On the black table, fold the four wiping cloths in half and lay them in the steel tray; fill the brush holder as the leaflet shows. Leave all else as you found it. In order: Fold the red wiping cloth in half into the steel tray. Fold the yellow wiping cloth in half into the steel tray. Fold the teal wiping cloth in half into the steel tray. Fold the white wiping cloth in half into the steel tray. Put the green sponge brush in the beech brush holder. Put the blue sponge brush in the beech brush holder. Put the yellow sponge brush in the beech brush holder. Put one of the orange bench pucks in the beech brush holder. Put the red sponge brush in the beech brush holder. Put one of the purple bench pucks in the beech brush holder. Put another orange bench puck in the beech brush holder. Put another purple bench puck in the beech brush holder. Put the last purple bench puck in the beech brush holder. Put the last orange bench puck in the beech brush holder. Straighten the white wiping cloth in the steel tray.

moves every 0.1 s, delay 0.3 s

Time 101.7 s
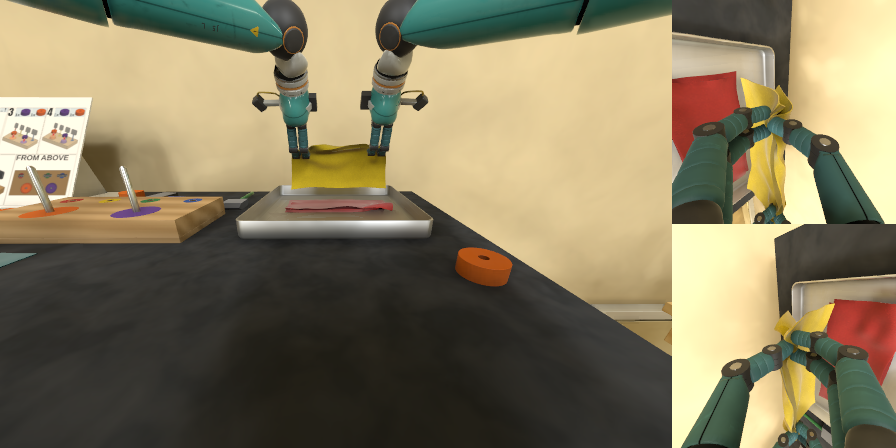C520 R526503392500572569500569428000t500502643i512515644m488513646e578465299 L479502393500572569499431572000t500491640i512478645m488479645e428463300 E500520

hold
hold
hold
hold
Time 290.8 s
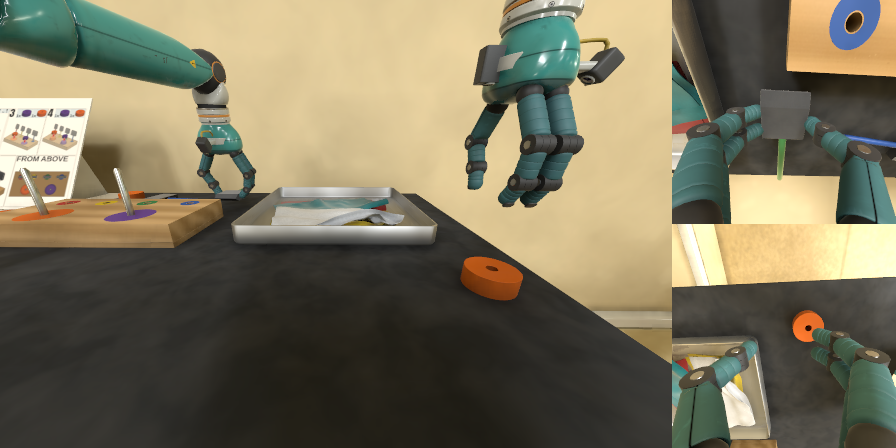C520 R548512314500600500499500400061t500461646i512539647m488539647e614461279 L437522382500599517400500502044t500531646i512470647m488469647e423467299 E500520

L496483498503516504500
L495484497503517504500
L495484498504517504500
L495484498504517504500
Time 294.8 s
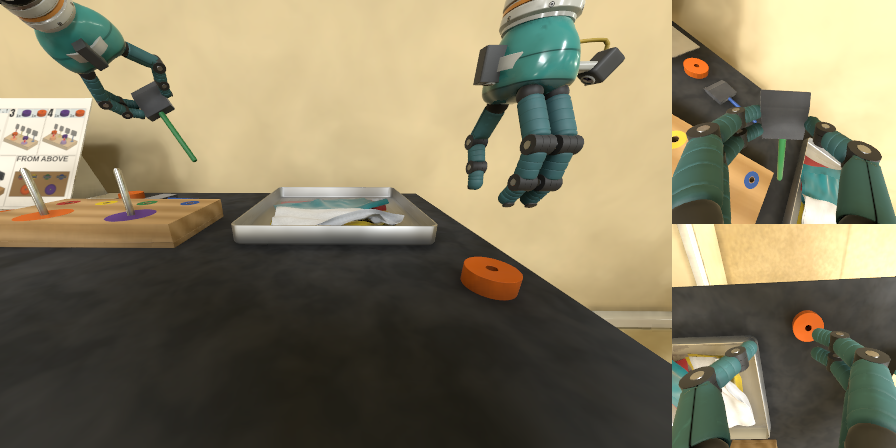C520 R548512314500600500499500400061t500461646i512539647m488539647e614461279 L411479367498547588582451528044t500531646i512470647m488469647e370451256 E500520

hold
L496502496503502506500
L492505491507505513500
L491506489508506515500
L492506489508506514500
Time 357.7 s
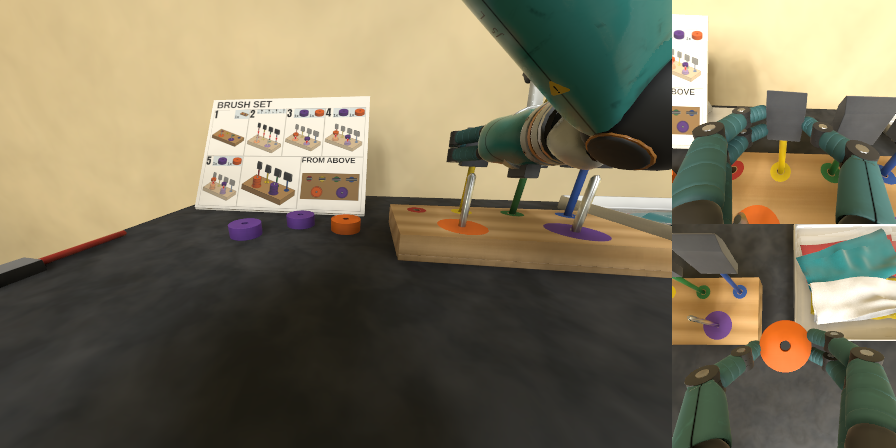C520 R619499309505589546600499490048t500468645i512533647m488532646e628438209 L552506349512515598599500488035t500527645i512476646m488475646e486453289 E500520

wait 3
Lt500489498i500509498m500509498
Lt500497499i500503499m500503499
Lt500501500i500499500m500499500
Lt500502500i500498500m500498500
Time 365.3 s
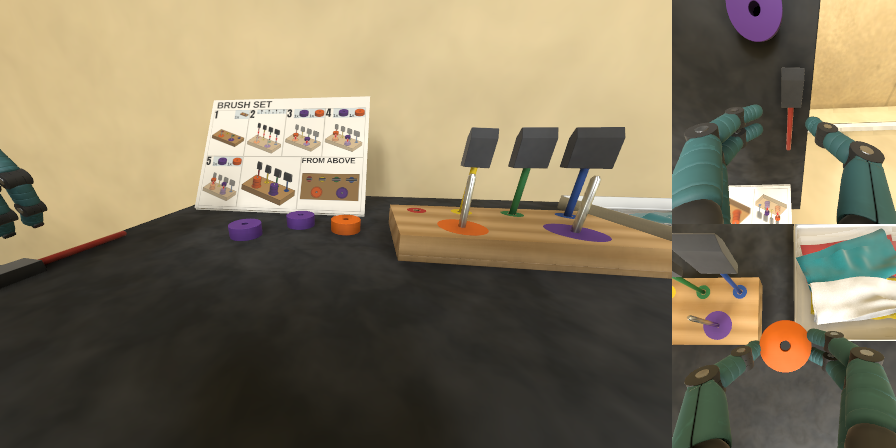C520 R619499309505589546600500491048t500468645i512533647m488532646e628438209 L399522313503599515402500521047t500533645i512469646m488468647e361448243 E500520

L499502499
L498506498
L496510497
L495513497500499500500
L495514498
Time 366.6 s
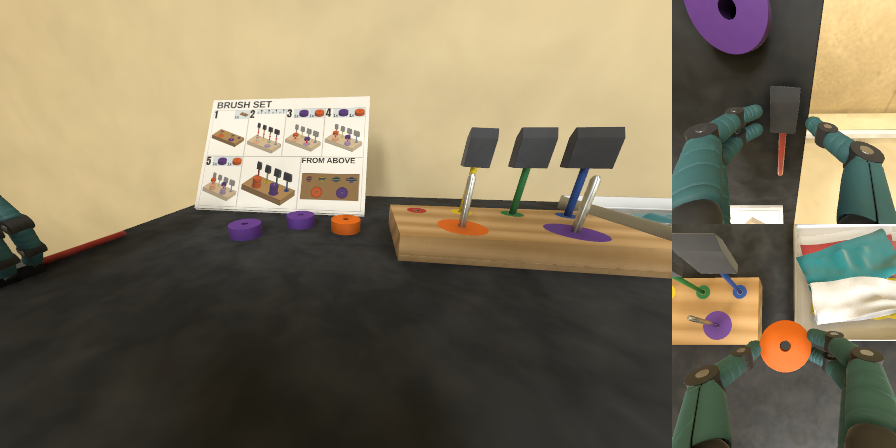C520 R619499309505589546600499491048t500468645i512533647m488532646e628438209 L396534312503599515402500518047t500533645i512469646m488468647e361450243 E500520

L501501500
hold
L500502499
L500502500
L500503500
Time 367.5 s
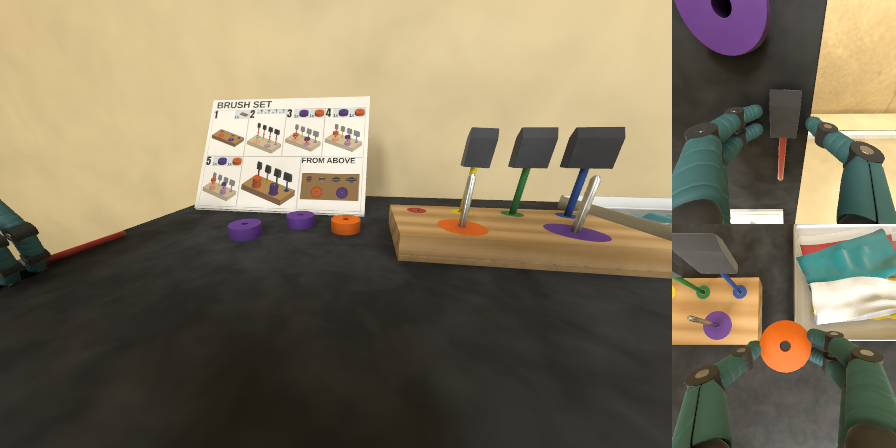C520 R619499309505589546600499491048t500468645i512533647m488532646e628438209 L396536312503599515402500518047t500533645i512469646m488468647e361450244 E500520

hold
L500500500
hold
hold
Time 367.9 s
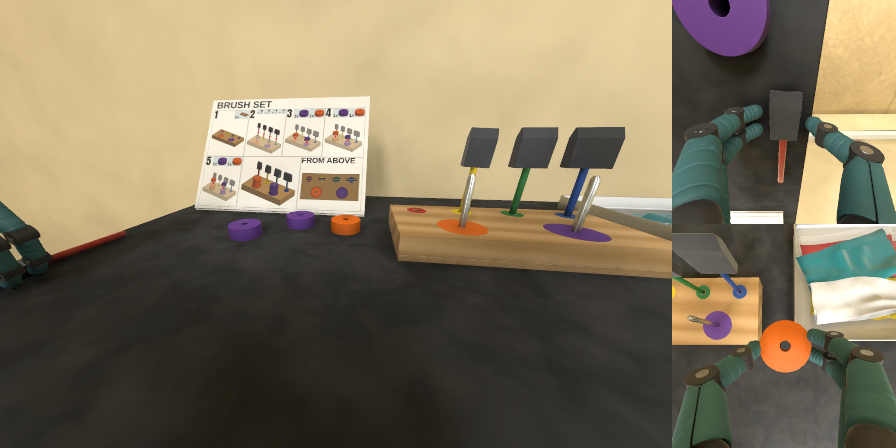C520 R619499309505589546600500490048t500468645i512533647m488532646e628438209 L396536312503599515402500518047t500533645i512469646m488468647e361451244 E500520

hold
hold
hold
Li500499501
L499499500
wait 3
Lt500496500i500506499m500505500
hold
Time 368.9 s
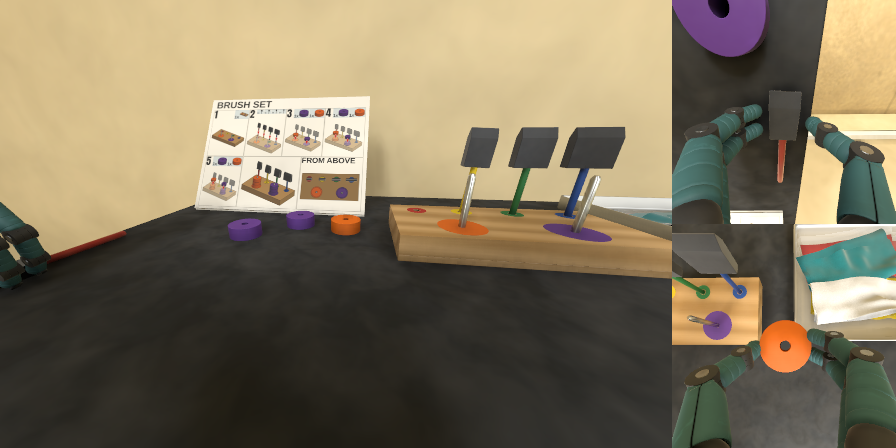C520 R619499309505589546600499491048t500468645i512533647m488532646e628438209 L396536312503599515402500518048t500533645i512468647m488468647e361451244 E500520

Lt500496500i500506499m500505500
Lt500496500i500505500m500505500
Lt500496500i500504500m500505500
Lt500496500i500504500m500505500
Lt500496500i500505500m500505500
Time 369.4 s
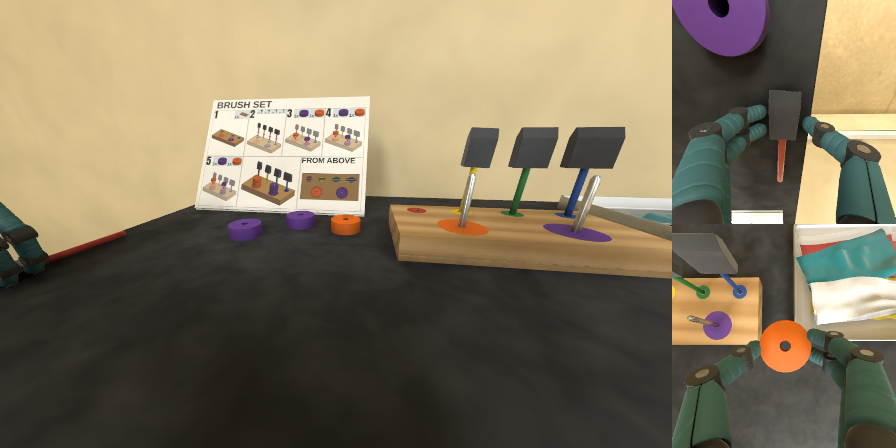C520 R619499309505589546600499491048t500468645i512533647m488532646e628438209 L396536312502599515402500518039t500529645i512473646m488473647e361451244 E500520

Lt500496500m500505500
Lt500501500i500504500m500502500
Lt500497499i500502499m500502499
Lt500491497i500506498m500507498
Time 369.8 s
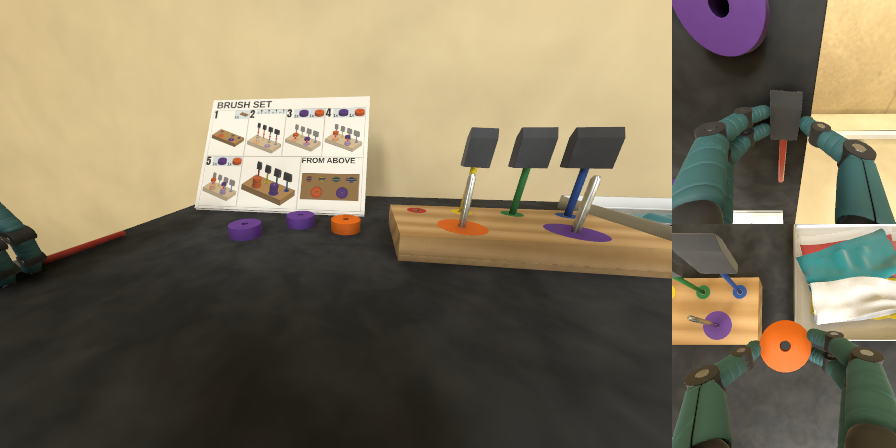C520 R619499309505589546600499491048t500468645i512533647m488532646e628438209 L396536312502599515402500518030t500525645i512478646m488478647e361451244 E500520

L500500500t500484495i500510497m500511497
Lt500483494i500511496m500512496
Lt500484495i500512496m500512496
Lm500513496
hold
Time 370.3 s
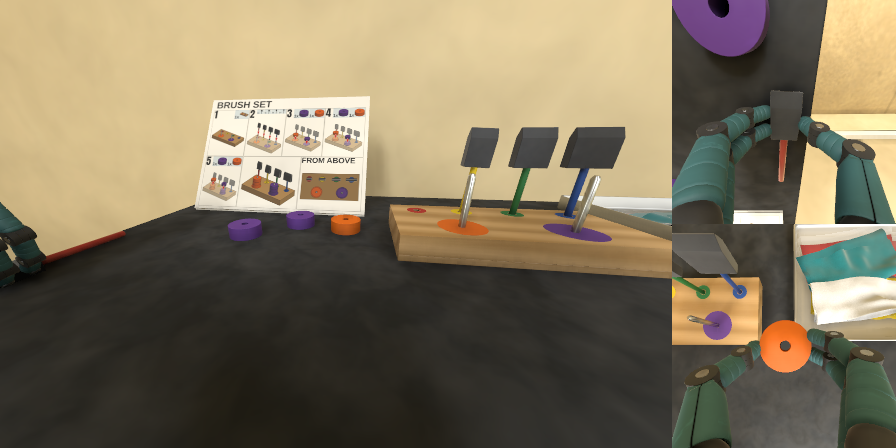C520 R619499309505589546600499491048t500468645i512533647m488532646e628438209 L396536312502599515402500518027t500523645i512479646m488479647e361451244 E500520

hold
L501490500
L502479501501501500500
L505471503501504500500
L508469505501508501500
L511474506502512503500
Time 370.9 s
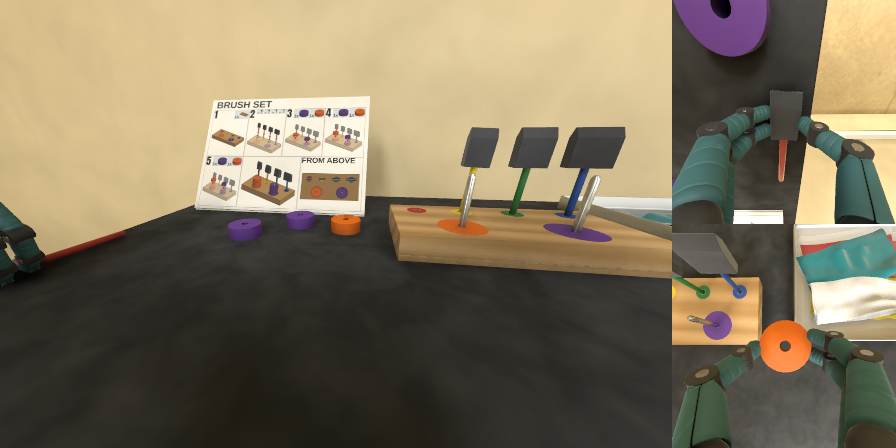C520 R619499309505589546600499491048t500468645i512533647m488532646e628438209 L396534312502599515402500518027t500523645i512479646m488479646e361450243 E500520

L514481507503516503500
L515485507503517503500
L516485507503518504500
L516485507503518504500
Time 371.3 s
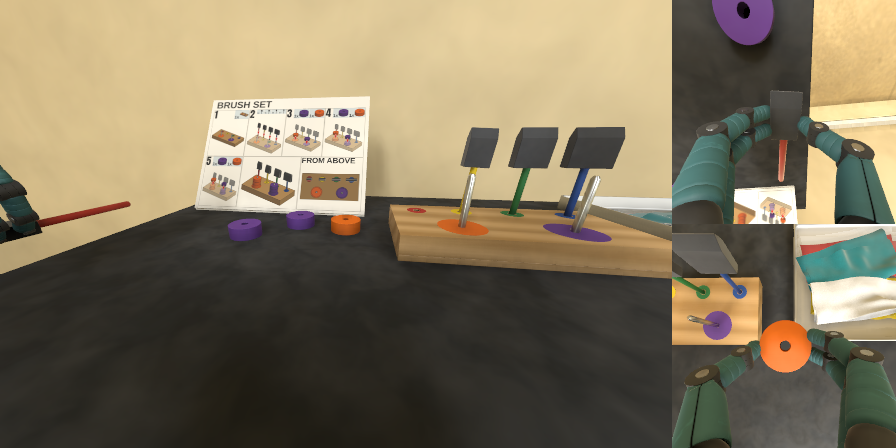C520 R619499309505589546600499490048t500468645i512533647m488532646e628438209 L400522313502598517404497529027t500523645i512479646m488479646e361448242 E500520

L515485507503518503500
L515485507503518503500
L516485507503518503500
L515486506503517504500
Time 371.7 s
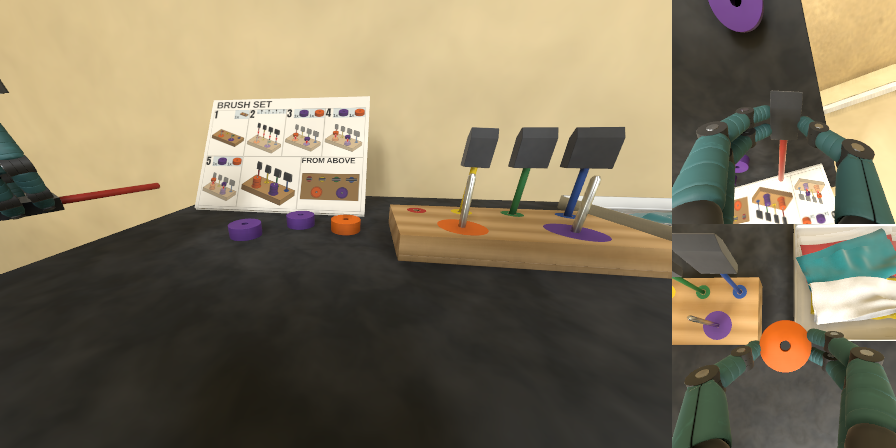C520 R619499309505589546600499490048t500468645i512533647m488532646e628438209 L407515317502598522418489556027t500523645i512479646m488479646e362448246 E500520

L516486507504517504500
L517487507504517504500
L518488507505517505500
L519490507506516506500
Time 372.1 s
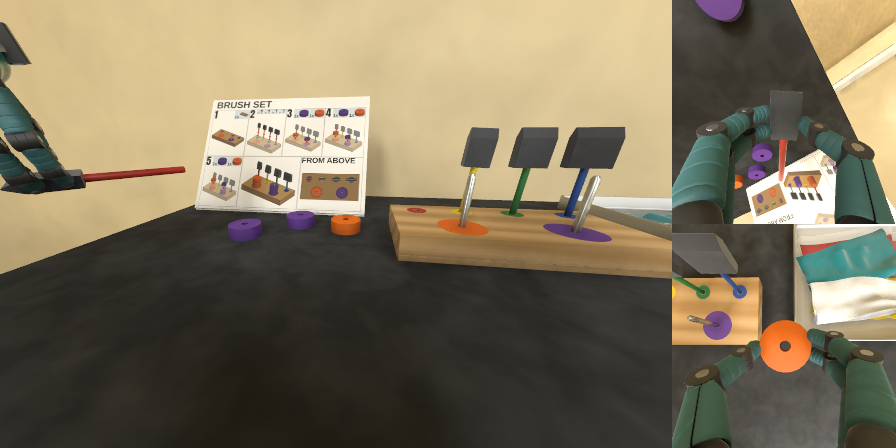C520 R619499309505589546600499490048t500468645i512533647m488532646e628438209 L413509320503597525434483573027t500523645i512479646m488479646e363448249 E500520

L520491507506516507500e507496514
L520491507507516507500
L521491507507515507500
L520492507507515507500
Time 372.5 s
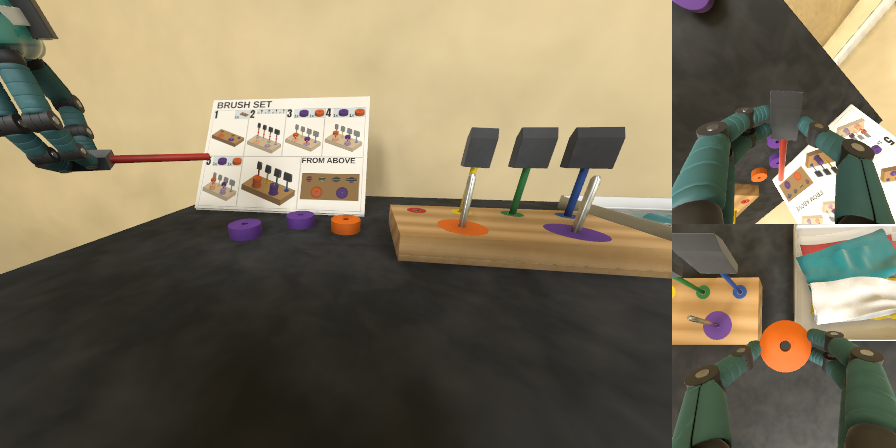C520 R619499309505589546600499490048t500468645i512533647m488532646e628438209 L421504323503595532457473586027t500523645i512479646m488479646e365447255 E500520

L520492507507516507500
L521492507507516507500
L521492507507515507500
L520492507507515507500
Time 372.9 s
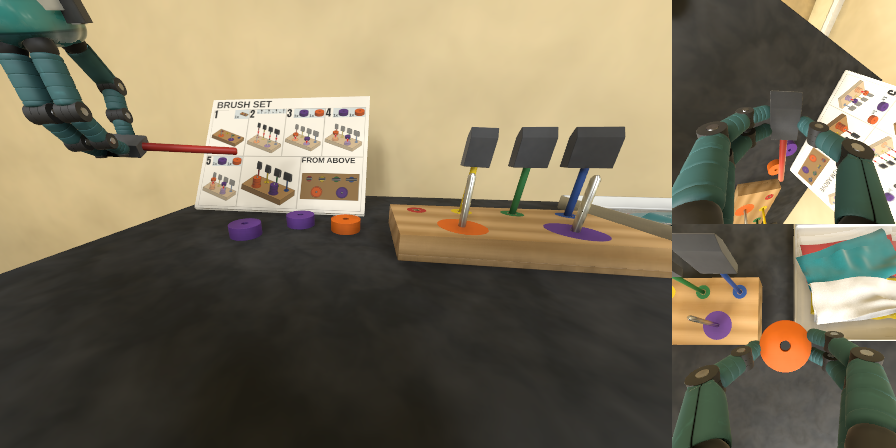C520 R619499309505589546600499491048t500468645i512533647m488532646e628438209 L430500326501591541482460590027t500523645i512479646m488479646e369446261 E500520

L520492507507516507500
L520492507507516507500
L520492508507515507500e510496512
L520492508507515507500
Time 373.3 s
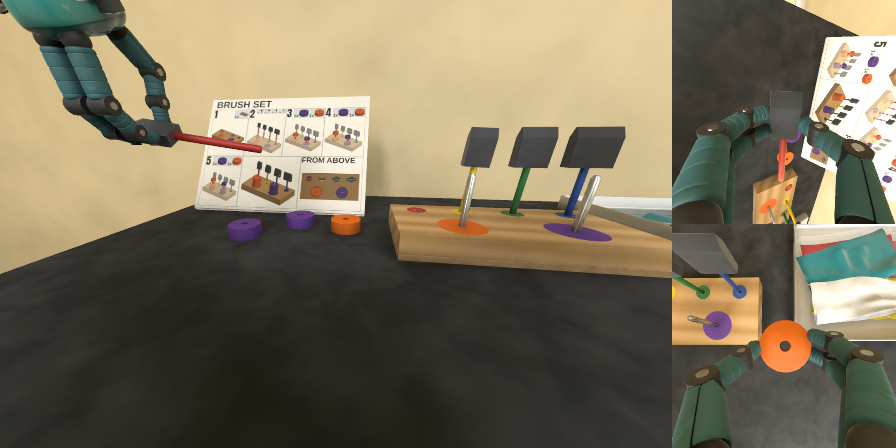C520 R619499309505589546600499490048t500468645i512533647m488532646e628438209 L439496330502587550508450586027t500523645i512479646m488479646e372446267 E500520

L521492507507515508500
L521494507508514509500
L522494507509513509500
L524495507509512510500
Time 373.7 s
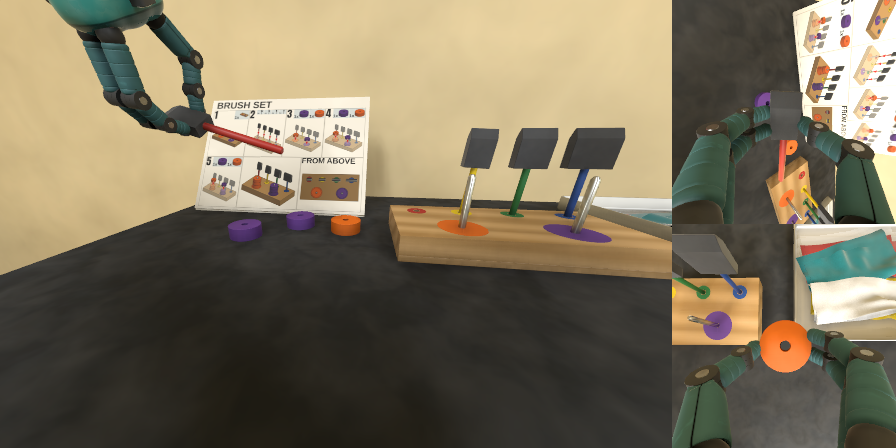C520 R619499309505589546600500490048t500468645i512533647m488532646e628438209 L449492334506581559536443574027t500523645i512479646m488479646e378445274 E500520

L525496507509511511500
L525497507510510512500e524496520
L525497507510509512500
L526497507510510512500
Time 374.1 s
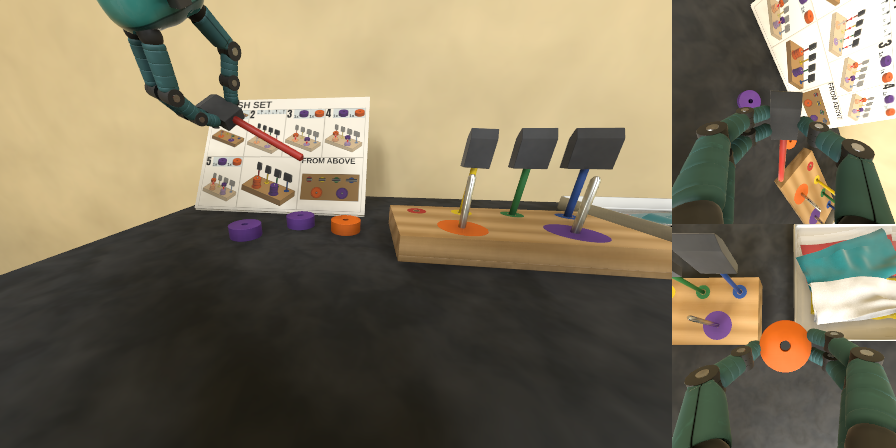C520 R619499309505589546600499490048t500468645i512533647m488532646e628438209 L458490337507574567555442559027t500523645i512479646m488479646e383445280 E500520

L525496507510510512500
L525497507510510512500
L525497507510510512500
L525497507511510512500e525497512
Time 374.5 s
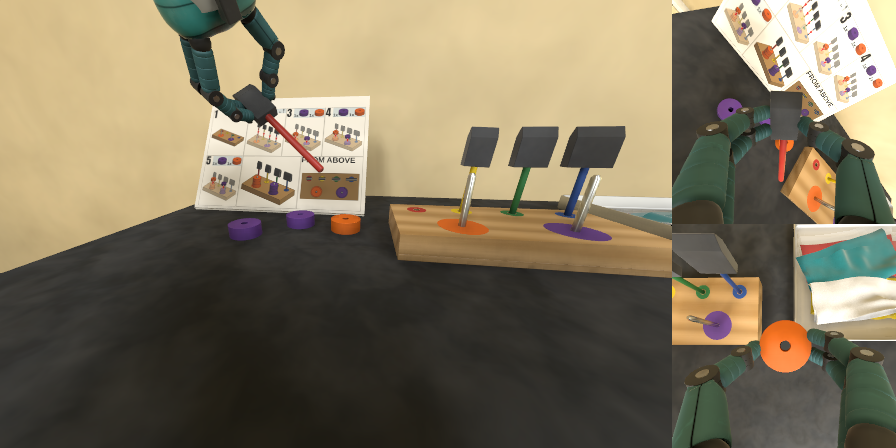C520 R619499309505589546600499491048t500468645i512533647m488532646e628438209 L470488341505563577576447539027t500523645i512479646m488479646e396443290 E500520

L525497507511510512500e525494510
L525497507510510512500e524496509
L525497507510509512500
L527498507510509512500
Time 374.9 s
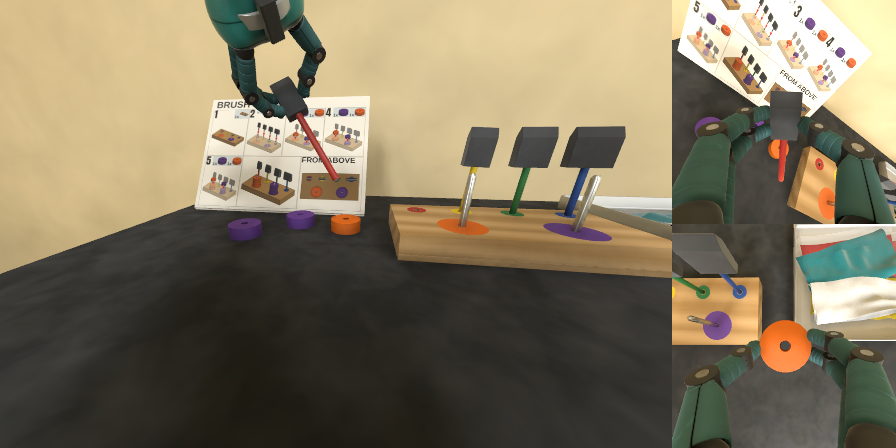C520 R619499309505589546600499490048t500468645i512533647m488532646e628438209 L480486344506553584588457521027t500523645i512479646m488479646e404443295 E500520

L531499506510508511500
L537502505510506510500
L544503504511505510500
L548505504511504509500e555505507
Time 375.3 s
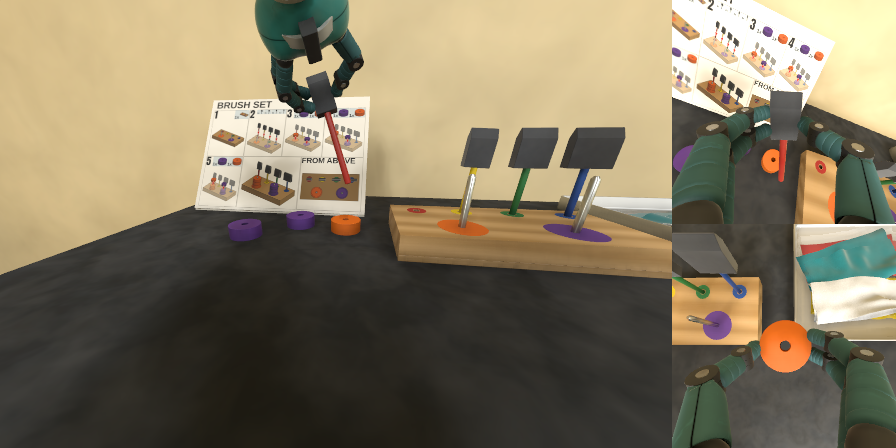C520 R619499309505589546600499490048t500468645i512533647m488532646e628438209 L493485348510540591597474501027t500523645i512479646m488479646e419442300 E500520

L550506503511503509500
L549507502511503508500e555506499
L546509501509503507500e554500493
L536511500506502504500e546494489
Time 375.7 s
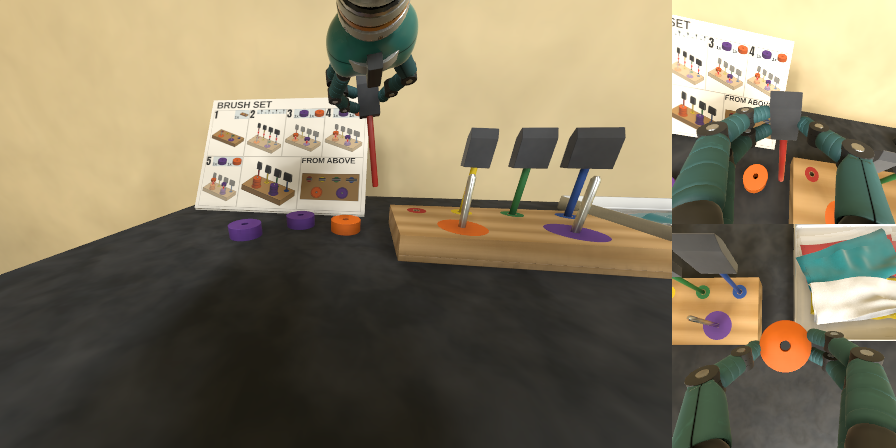C520 R619499309505589546600499490048t500468645i512533647m488532646e628438209 L510486350511528595599487492027t500523645i512479646m488479646e435444303 E500520

L525511499503501502500e534496490
L512505500e518498494
hold
hold
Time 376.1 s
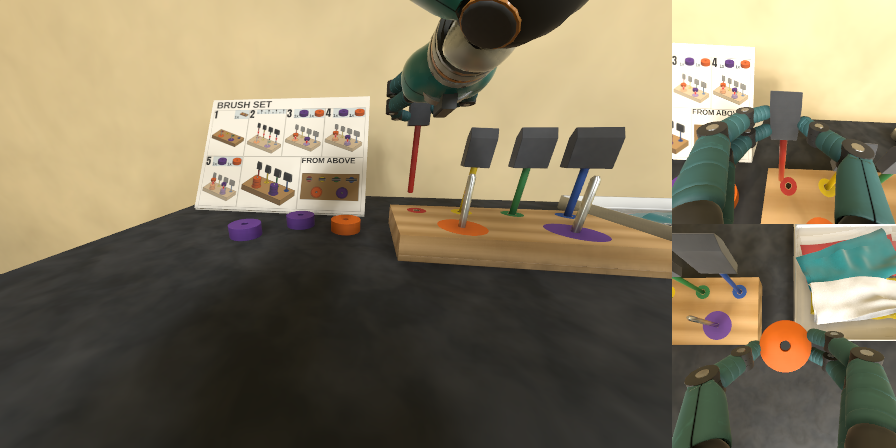C520 R619499309505589546600499490048t500468645i512533647m488532646e628438209 L530490351512517598599499488027t500523645i512479646m488479646e459444300 E500520

hold
L500503500
L500506500
L500509500
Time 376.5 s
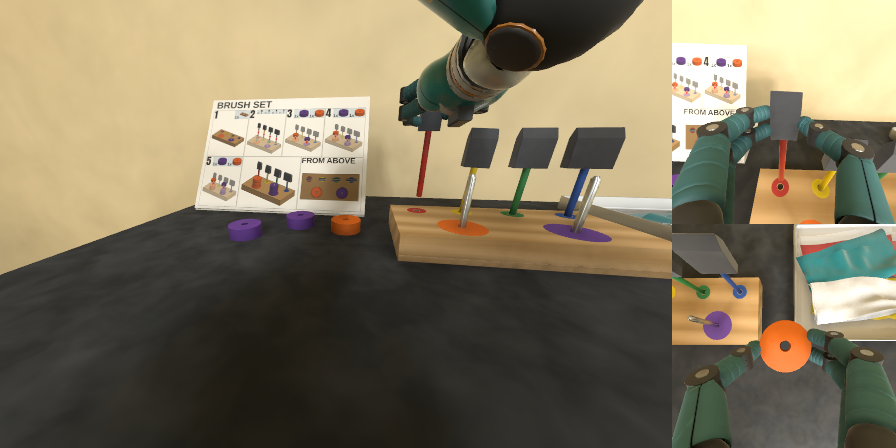C520 R619499309505589546600499491048t500468645i512533647m488532646e628438209 L533492351512516598599500488027t500523645i512479646m488479646e463444299 E500520

L499510500e505499498
L499509501e506497497
L500507500e506498497
L500504500
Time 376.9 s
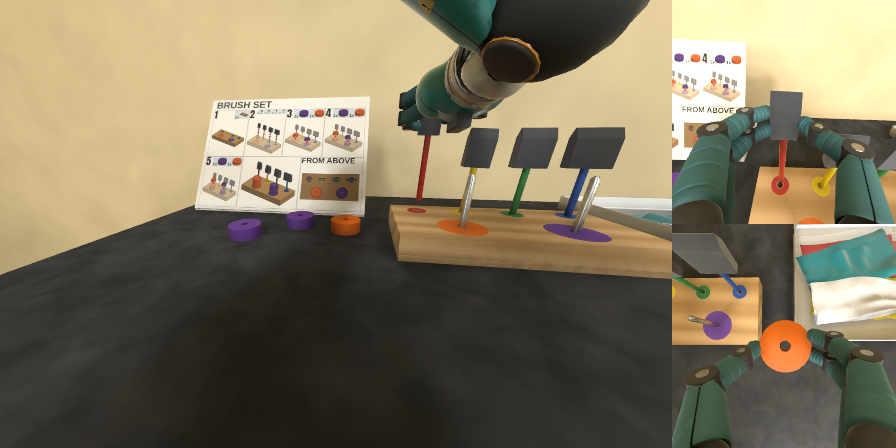C520 R619499309505589546600499491048t500468645i512533647m488532646e628438209 L533494351512516598599500488027t500523645i512479646m488479646e463445299 E500520

hold
hold
hold
L500500500
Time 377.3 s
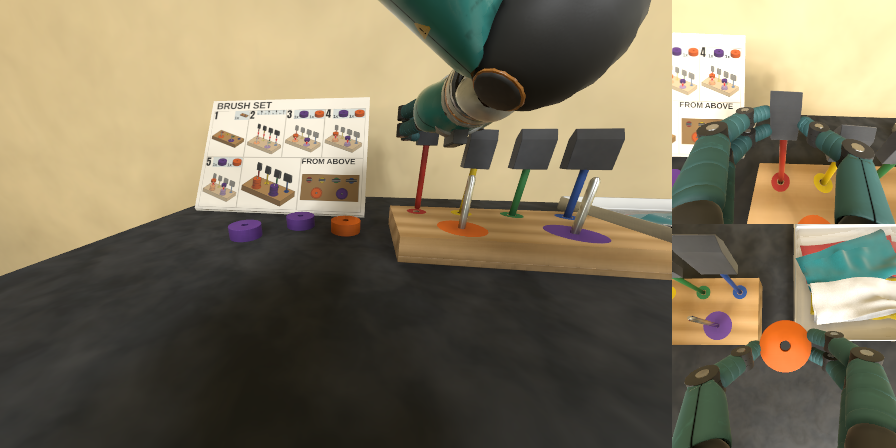C520 R619499309505589546600500490048t500468645i512533647m488532646e628438209 L533497351512516598599500488027t500523645i512479646m488479646e466445298 E500520

L500501500
L499502500
L499503500
L500503500
L500503500
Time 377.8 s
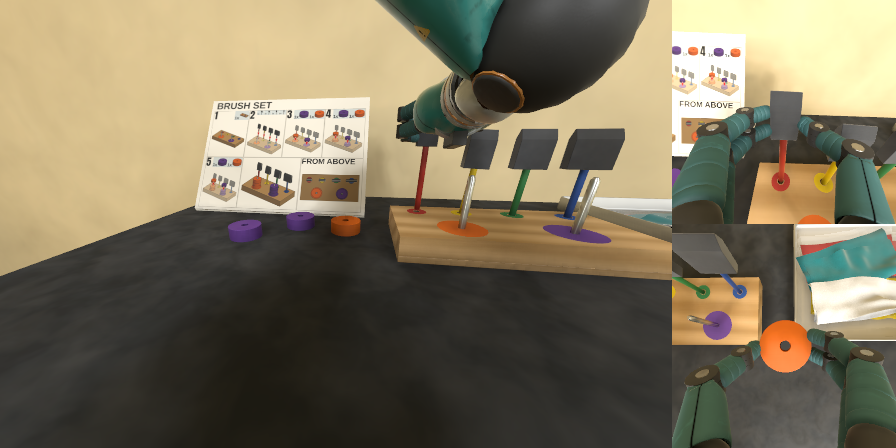C520 R619500309505589546600500491048t500468645i512533647m488532646e628438209 L533498351512516598599500488027t500523645i512479646m488479646e466445298 E500520

L500503500
L500505500
L500506500
L500506500e503500499
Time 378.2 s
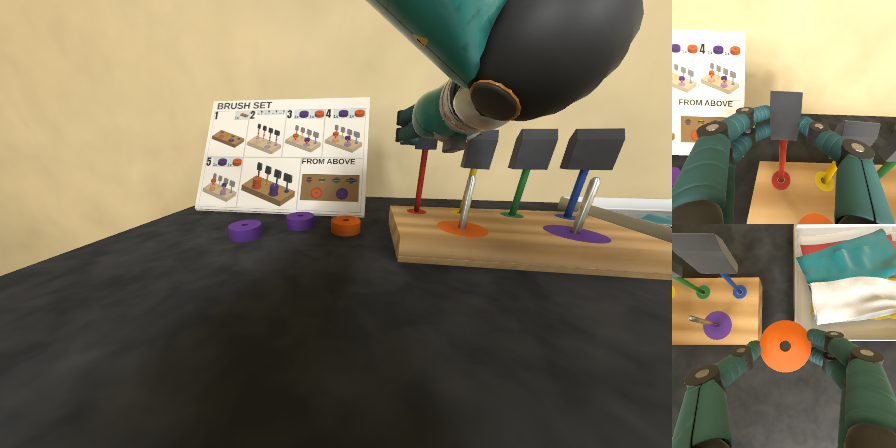C520 R619500309505589546600500491048t500468645i512533647m488532646e628438209 L532499351512516598599500488027t500523645i512479646m488479646e466446298 E500520

L500505500e506497497
L500505500e507496496
L500504500e505497497
L500506500e503501499
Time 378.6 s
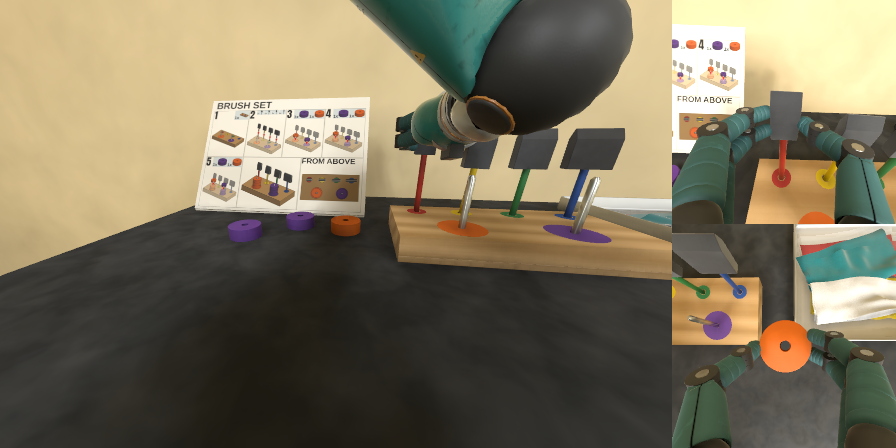C520 R619500309505589546600499491048t500468645i512533647m488532646e628439209 L532501351512516598599500488027t500523645i512479646m488479646e467447298 E500520

L500506500e502503500
L500505500
L500506500
L500505500
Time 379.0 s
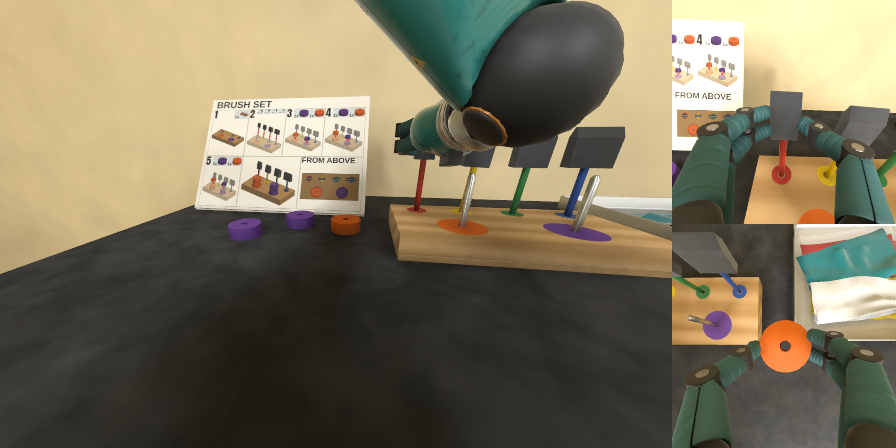C520 R619499309505589546600499491048t500468645i512533647m488532646e628438209 L532503351512516598599500488027t500523645i512479646m488479646e469446297 E500520

L500504500
L500503500
L500504500
L500500500
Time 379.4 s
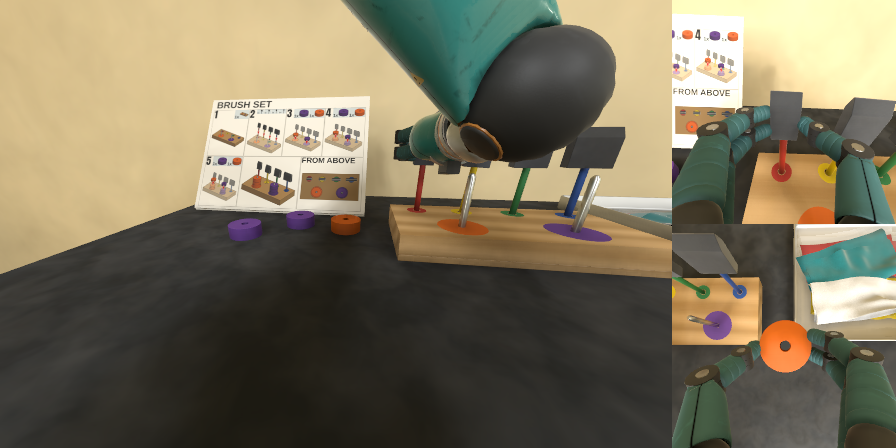C520 R619499309505589546600499490048t500468645i512533647m488532646e628438209 L532506351512516598599500488027t500523645i512479646m488479646e470448297 E500520

hold
hold
hold
hold
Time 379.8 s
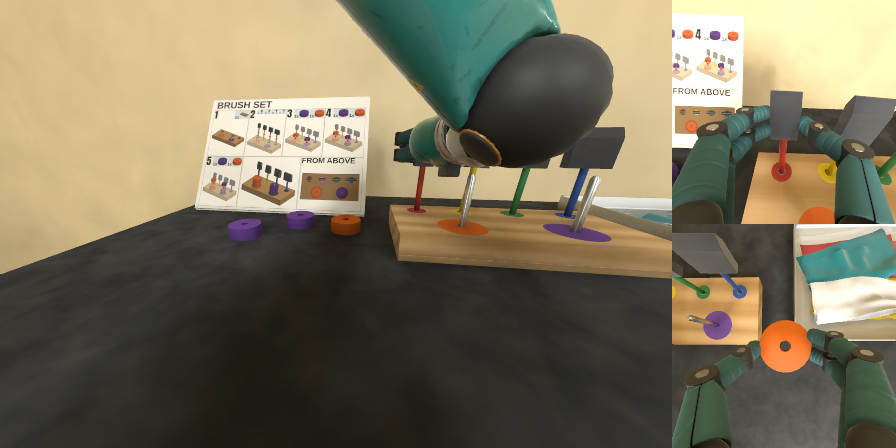C520 R619499309505589546600499490048t500468645i512533647m488532646e628438209 L532506351512516598599500488027t500523645i512479646m488479646e470448297 E500520

hold
Lt500486496i500511497
Lt500493498i500505499m500506498
Lt500501500i500499500m500499500
Lt500501500i500498500m500498500
Lt500503500i500497500m500497500
Lt500503500i500496500m500496500
Lt500506500i500494500m500493500
Lt500504500
Li500496500
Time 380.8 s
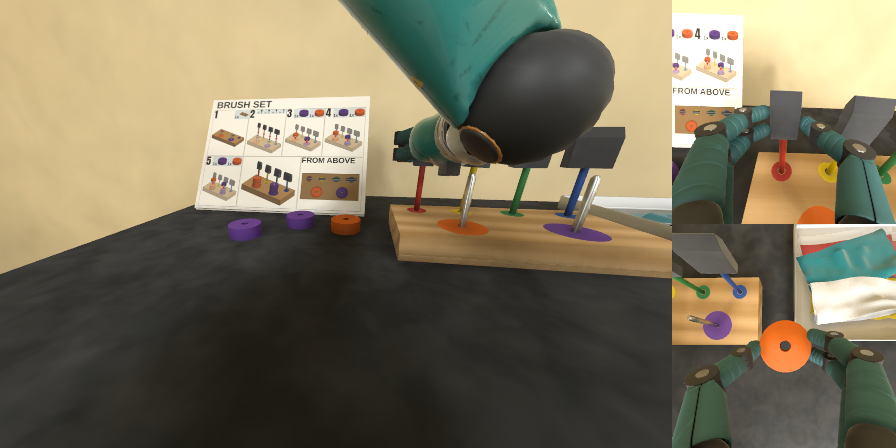C520 R619499309505589546600499491048t500468645i512533647m488532646e628438209 L532506351512516598599500488033t500526645i512476646m488476647e470448297 E500520

hold
hold
hold
hold
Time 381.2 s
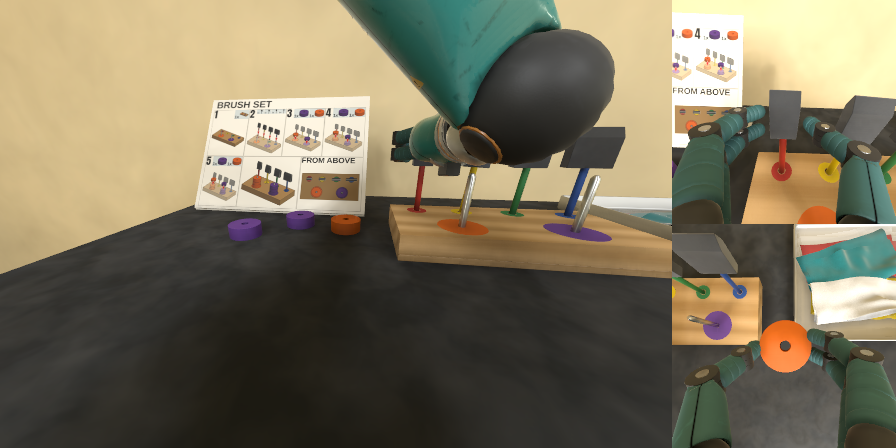C520 R619499309505589546600499491048t500468645i512533647m488532646e628438209 L532506351512516598599500488042t500530645i512471647m488471647e470448297 E500520

hold
hold
hold
hold
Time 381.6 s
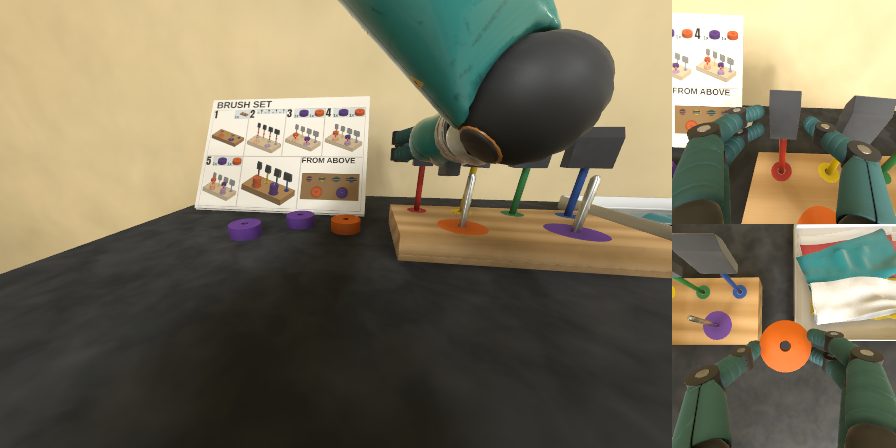C520 R619499309505589546600499490048t500468645i512533647m488532646e628438209 L532506351512516598599500488043t500530645i512471647m488470647e470448297 E500520

L499496493
L497491486t500505500i500496500m500496500
R497500500 L492486481498501501500t500513500i500487500m500488500
R494500501500499500500 L485484481494501501500t500514500i500486500m500486500
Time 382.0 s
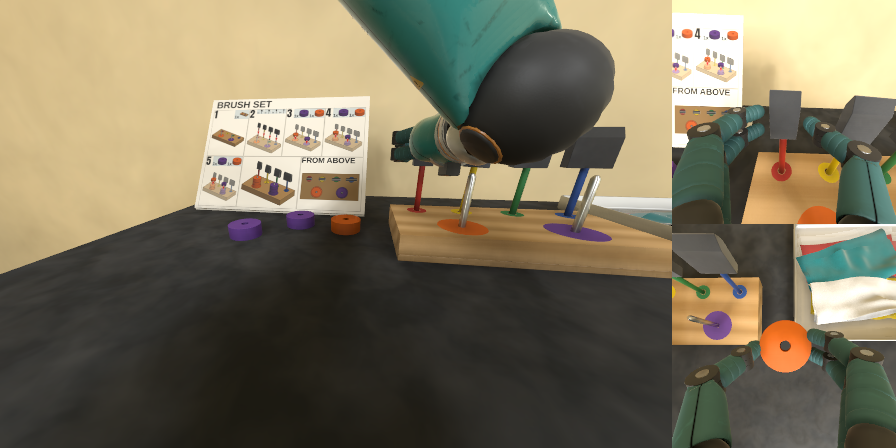C520 R619499309505589546600499491048t500468645i512533647m488532646e628438209 L532506351512516598599500488043t500530645i512471647m488470647e470448297 E500520

R491500502500497500500 L474485487490501502500t500511500
R487500503500496500500 L466487494487501503500i500494500
R484500503500496500500 L464488497485502504500
R483500503500497500500 L463490498484502504500
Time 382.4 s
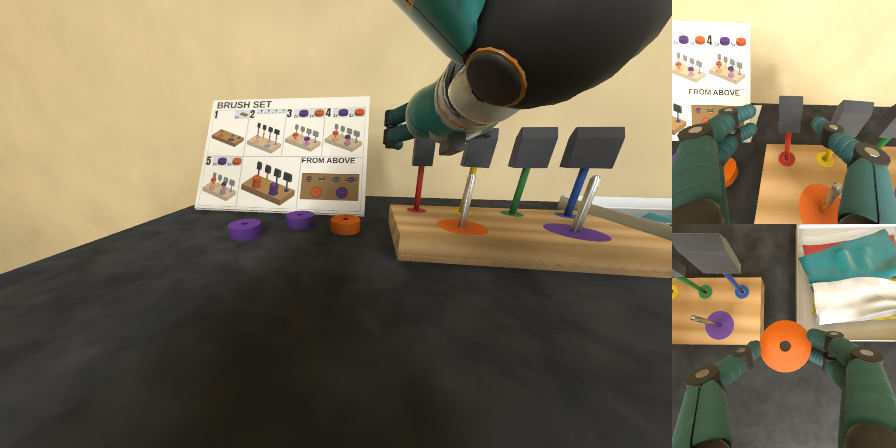C520 R617499309504589546600500492048t500468645i512533647m488532646e628438209 L528499343513522597599500486065t500542645i512460647m488460647e466441297 E500520

R479500504500496500500 L463497499485502503500e452480494
R473500504500494500500 L463504501486502503500
R470499505500494500500 L463508502486502503500
R470499505500494500500 L462509503485502503500
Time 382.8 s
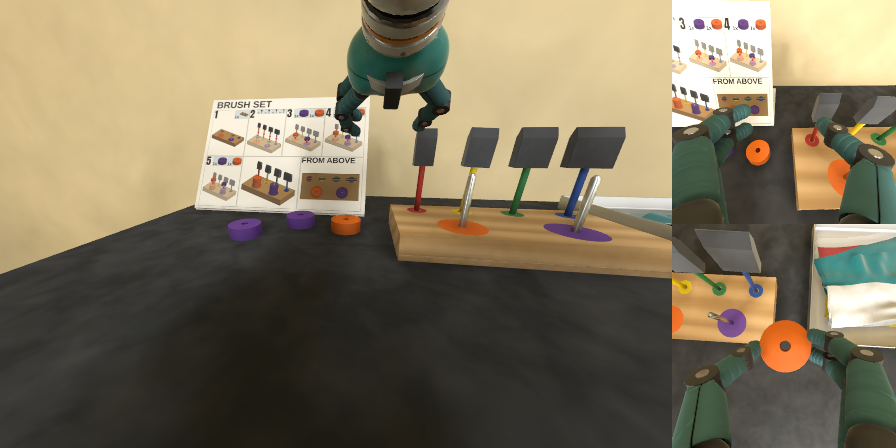C520 R610499311502589546600500497048t500468645i512533647m488532646e629439212 L512495341515544589598502483072t500545645i512456647m488456647e445429297 E500520

R470500505500494500500 L462510503485502503500e459495489
R469500505500494500500 L463510503486502503500
R469500505500493500500 L463509503486502503500
R469501505500493500500 L463511503486502504500
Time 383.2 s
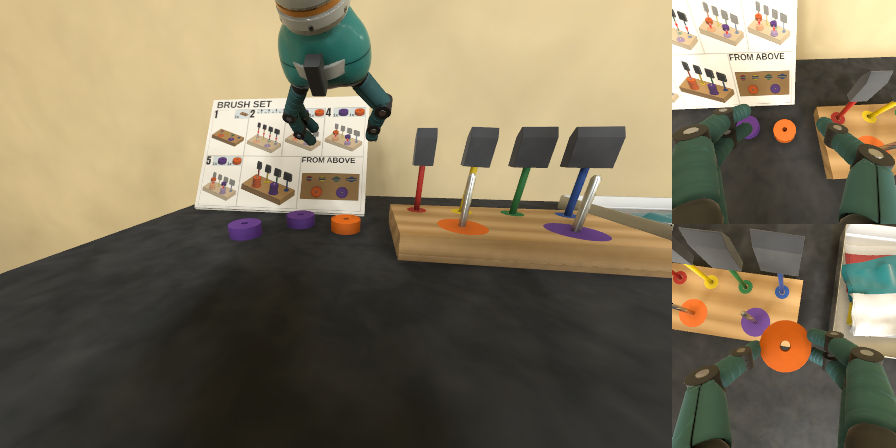C520 R597499313498589546600499507048t500468645i512533647m488532646e630440218 L495499341516562577598502478072t500545645i512456647m488456647e425426294 E500520

R469501505500494501500 L464513504488502503500
R468503506500494501500 L467518504490501502500e478506492
R467504507500494500500 L469522505491501502500e483508495
R466504507500494500500 L471523506492501503500e485509497
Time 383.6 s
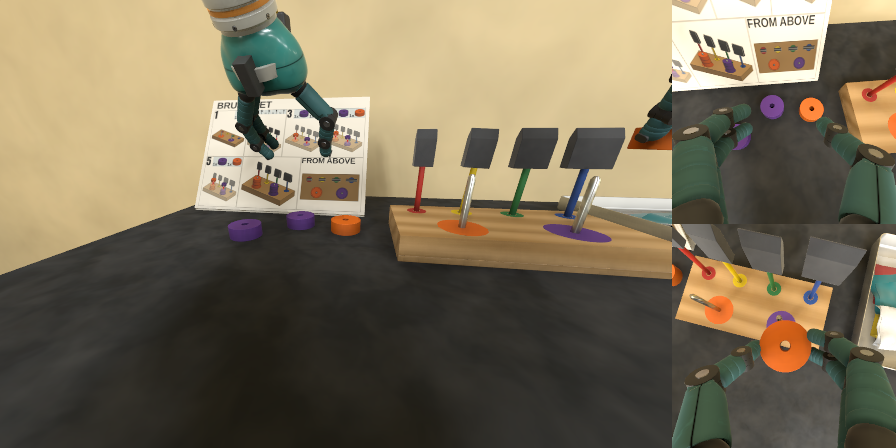C520 R583500315493589545599499516048t500468645i512533647m488532646e632442227 L480504342515577562597501475072t500545645i512456647m488456647e409425288 E500520

R466505507500494500500 L471524506492501502500e486511498
R467505507500494500500 L472524505493501502500e489511499
R473504505500495500500 L476519504494501502500
R482503504500497500500 L484514503496501501500
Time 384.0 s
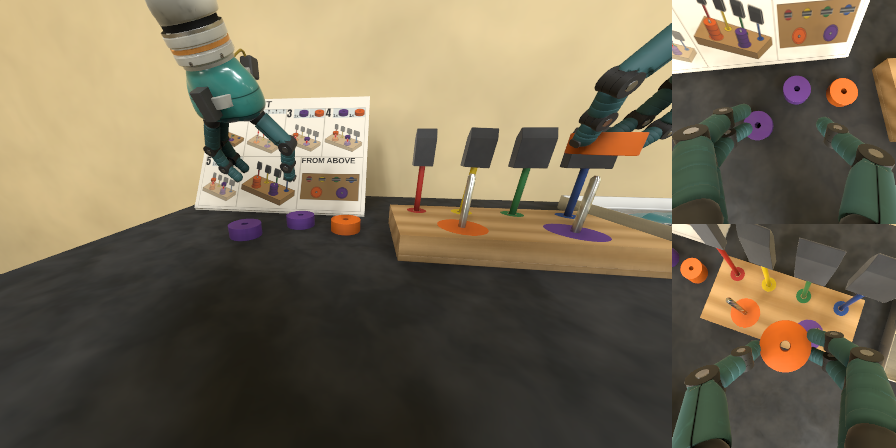C520 R568501318489589544597500525048t500468645i512533647m488532646e631446241 L466514344514585551596501473072t500545645i512456647m488456647e400429285 E500520

R491501502 L492507502498500500500
hold
hold
hold
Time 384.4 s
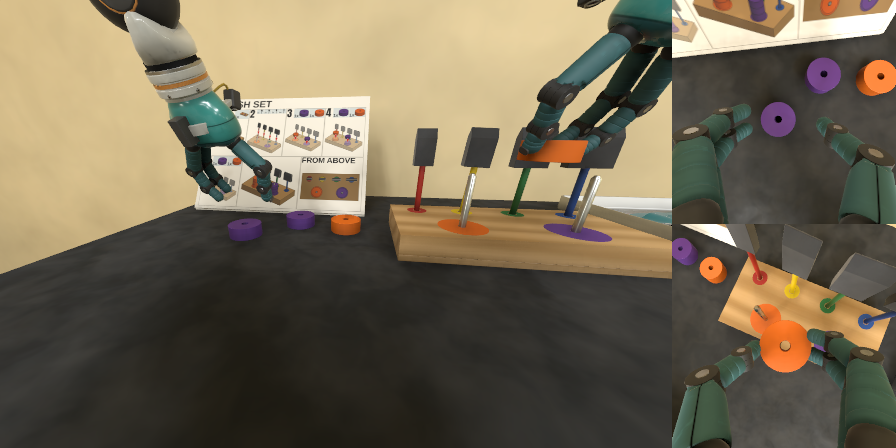C520 R558503320486589544595500531048t500468645i512533647m488532646e629451254 L457522345513589544596500471072t500545645i512456647m488456647e396433285 E500520

R497501502 L500502500
R494501504 L500504500
R491502507e496502512 L499506501
R490502509e493501515 L499506501
R488502509 L499507501
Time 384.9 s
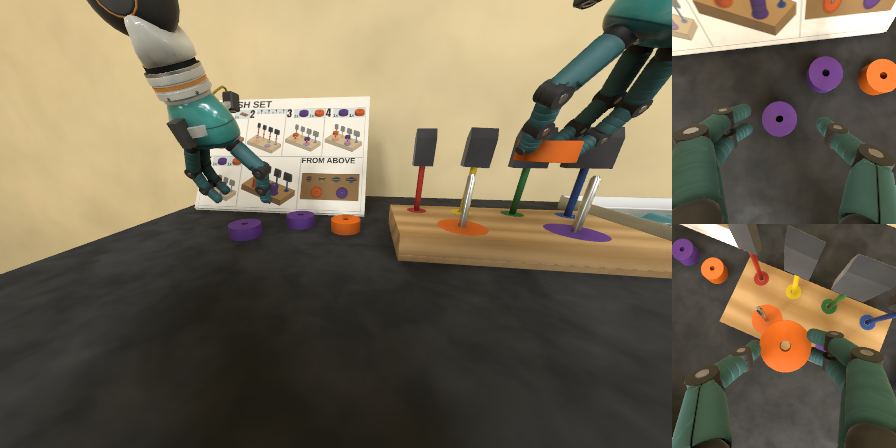C520 R557503321486589544595500531048t500468645i512533647m488532646e628451255 L457522345513589544596500471072t500545645i512456647m488456647e395433285 E500520

R488503509 L499508501
R488503509 L499508501
R488502509 L499508501
R489502508500499500500 L500508500
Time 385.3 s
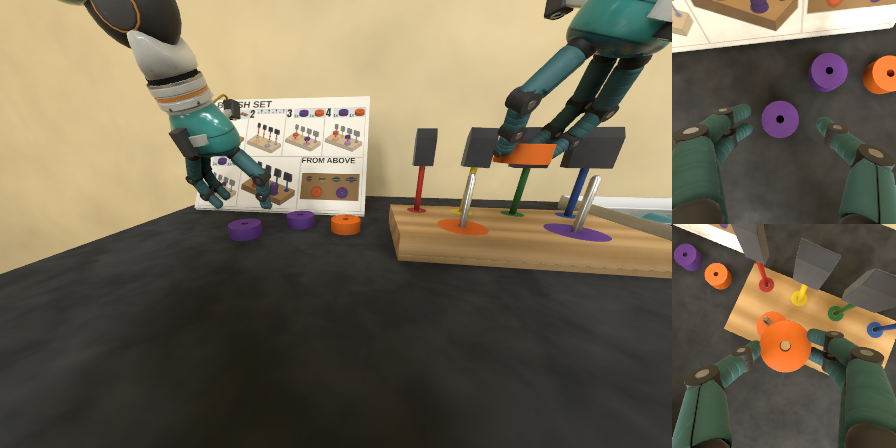C520 R553504324486589544595500531048t500468645i512533647m488532646e626452261 L457525346513589544596500471072t500545645i512456647m488456647e396434286 E500520

R490503508 L500509500
R491504507 L500511500500501501500
R493505506 L500513500e504505505
R495504504 L500511500500500500500e504503504
